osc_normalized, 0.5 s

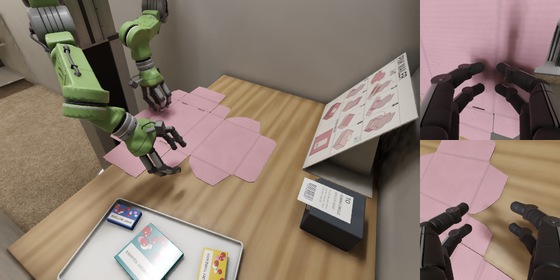R 500 -245 877, 47 43 -77, 37 -89 -27, 60, tips 19 -38 147, 18 38 147, -18 38 147, -18 -37 146. L 266 -27 836, 28 -1 -96, -96 4 -28, 16, tips 18 16 146, 18 -16 146, -18 -16 146, -18 16 146. Base. Camera 775 -553 1318, -35 64 -68, 87 50 3

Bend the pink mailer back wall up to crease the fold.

[0.115, 0.069, 0.049, 0.446, 0.068, -0.332, 0.05, 0.000, 0.000, 0.000, 0.000, 0.000, 0.000, 0.000, 0.000, 0.000, 0.000, 0.000, 0.000, 0.000, 0.000, 0.000, 0.000, 0.000, 0.000, 0.74, 0.000, 0.000, 0.000, 0.000, 0.000, 0.000, 0.000, 0.000, 0.000, 0.000, 0.000, 0.000, 0.000, 0.000, 0.000]
